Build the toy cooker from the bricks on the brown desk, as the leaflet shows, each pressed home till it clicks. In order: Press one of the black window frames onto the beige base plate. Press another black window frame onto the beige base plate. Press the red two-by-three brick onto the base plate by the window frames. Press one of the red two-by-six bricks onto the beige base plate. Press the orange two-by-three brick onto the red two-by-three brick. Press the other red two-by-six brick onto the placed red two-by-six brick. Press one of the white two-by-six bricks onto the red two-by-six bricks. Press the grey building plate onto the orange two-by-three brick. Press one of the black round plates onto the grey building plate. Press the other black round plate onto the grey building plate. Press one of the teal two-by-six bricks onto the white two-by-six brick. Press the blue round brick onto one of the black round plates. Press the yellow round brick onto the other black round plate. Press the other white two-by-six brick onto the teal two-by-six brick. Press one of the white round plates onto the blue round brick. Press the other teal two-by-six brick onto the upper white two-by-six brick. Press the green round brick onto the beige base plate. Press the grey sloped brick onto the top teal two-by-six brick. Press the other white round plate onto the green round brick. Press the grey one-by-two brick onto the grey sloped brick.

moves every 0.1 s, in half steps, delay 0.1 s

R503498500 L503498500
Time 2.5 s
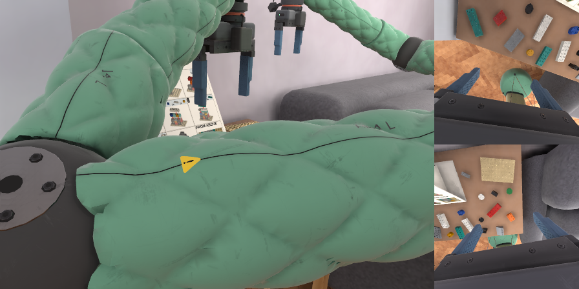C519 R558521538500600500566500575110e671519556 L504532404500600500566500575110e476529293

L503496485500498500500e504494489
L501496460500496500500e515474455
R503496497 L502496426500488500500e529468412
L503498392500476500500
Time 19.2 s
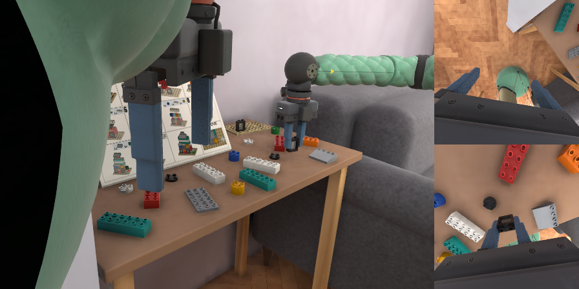C519 R556581484500600500589500546031e672531534 L491531329500600500530500595110e494514209

R470494619501496502500
R471496624501496502500
R471498624501496502500
R472500621503496500500
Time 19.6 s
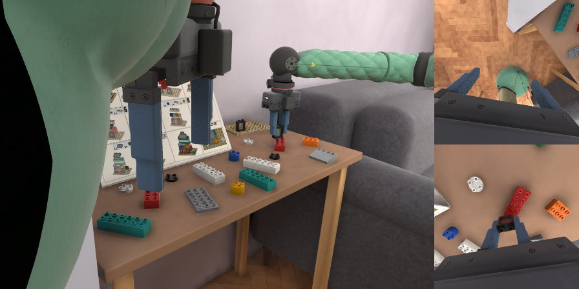C519 R550579509500600499588500548031e673530534 L491531329500600500530500595110e494515209

R470498625503496500500
R470498619501496502500e467498501
R470498619501496502500e457496501
R473504607e459502500
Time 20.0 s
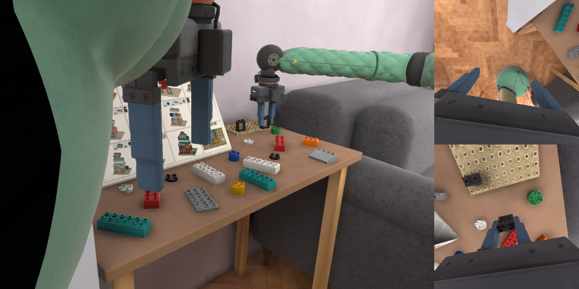C519 R543580535500600499586500551031e669529534 L491531329500600500530500595110e494514209

R477512593e456506500
R485520558
R496524527
R501516507
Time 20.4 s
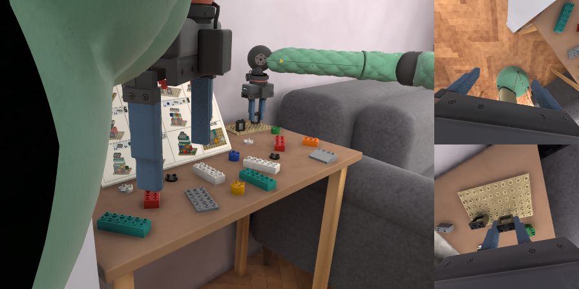C519 R538582554500600500586500552031e663529534 L491531329500600500530500595110e495514209

R501504502500498500500
hold
hold
hold
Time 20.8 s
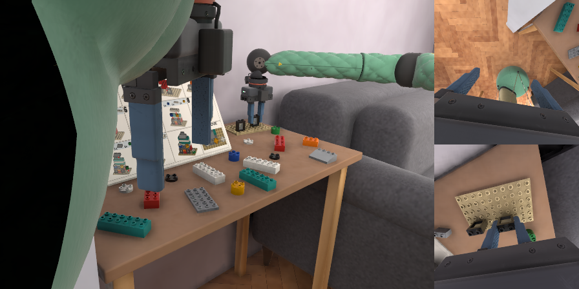C519 R538584555500600500585500552031e663530534 L491531329500600500530500595110e495514208

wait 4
R505502496
R505504493501500502500
R505506496
R502504499
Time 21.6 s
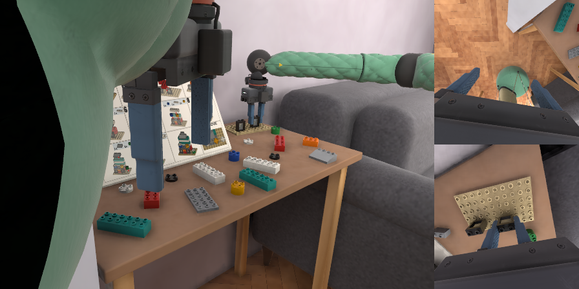C519 R538585554500600500585500552031e664531534 L491531329500600500530500595110e495514209

hold
R503498497
R503498497
R500498500
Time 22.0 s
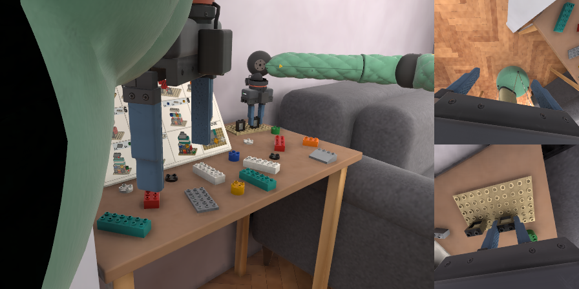C519 R538586554499600501585500552031e664531534 L491531329500600500530500595110e495514209

R501498502
R503498503
R504498502
R503500500
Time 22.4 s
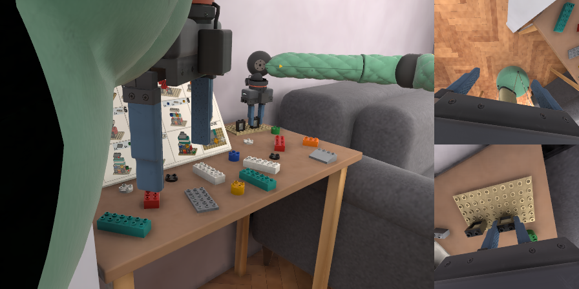C519 R538586554499600500585500552031e664531534 L491531329500600500530500595110e495514209

R503504497
R503508497
R504510499
R503508500499500498500
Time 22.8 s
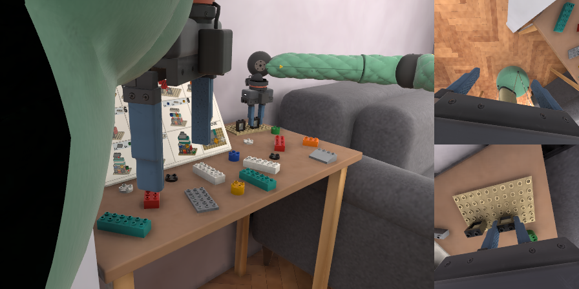C519 R538587554499600501585500552031e664531534 L491531329500600500530500595110e495514209

R503506500
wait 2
R503502500
R503498500500500500514
R503498500500500500508
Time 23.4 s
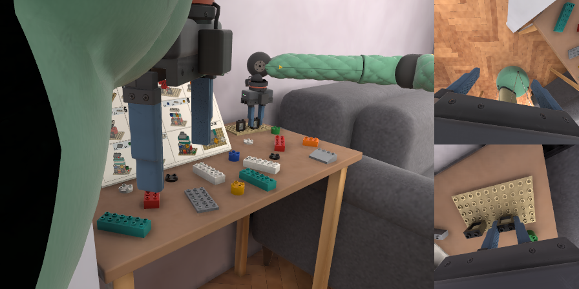C519 R538587554500600500585500552031e663531534 L491531329500600500530500595110e494514209

hold
hold
hold
hold
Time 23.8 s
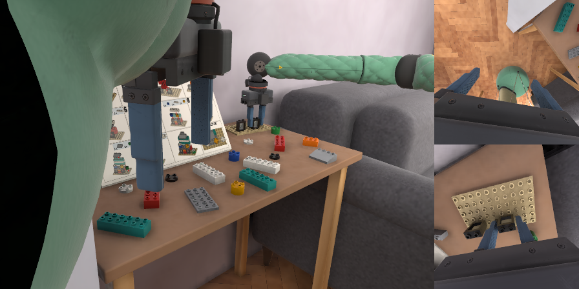C519 R538587554500600500585500552039e663531534 L491531329500600500530500595110e494514209

hold
hold
R502476499
R502452496
R499434486
